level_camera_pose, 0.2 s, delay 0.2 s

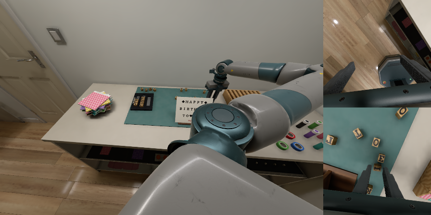R 350 532 578, -1 100 0, 99 1 14, 32. L -558 328 41, 0 100 0, 57 0 82, 128. Base. Head -55 46. Camera 591, 0 72 70, 100 0 0
R587633394499600500599501514032 L361582260500600500557500582128 B500500500 E500500

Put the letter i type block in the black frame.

R588636395500600500599500514032
